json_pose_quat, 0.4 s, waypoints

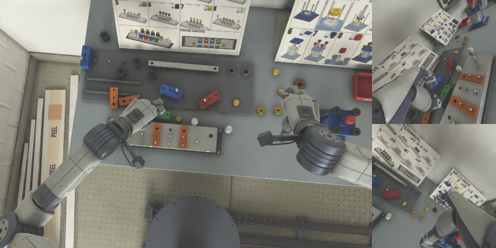R 498 -162 264, 0 0 -100, 100 1 0, 96, tips 15 -12 123, 21 106 124, 4 106 125, -13 107 122, -28 104 102. L 493 188 105, 17 -15 -97, -77 60 -23, 34, tips 15 -23 124, 24 -71 126, 7 -72 126, -10 -39 65, -22 -40 59. Camera 325 86 1078, 16 0 -99, 9 -100 1
{"right": {"position": [0.498, -0.162, 0.264], "rotation": [0.001, -0.705, -0.709, 0.001], "gripper": 0.096, "thumb": [0.015, -0.012, 0.123], "index": [0.021, 0.106, 0.124], "middle": [0.004, 0.106, 0.125], "ring": [-0.013, 0.107, 0.122], "little": [-0.028, 0.104, 0.102]}, "left": {"position": [0.493, 0.188, 0.105], "rotation": [0.044, -0.435, 0.893, -0.106], "gripper": 0.034, "thumb": [0.015, -0.023, 0.124], "index": [0.024, -0.071, 0.126], "middle": [0.007, -0.072, 0.126], "ring": [-0.010, -0.039, 0.065], "little": [-0.022, -0.040, 0.059]}}

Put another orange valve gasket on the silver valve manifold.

{"left": {"position": [0.524, 0.246, 0.099], "rotation": [0.092, -0.661, 0.736, -0.114], "ring": [-0.010, -0.040, 0.066], "little": [-0.021, -0.039, 0.059]}}
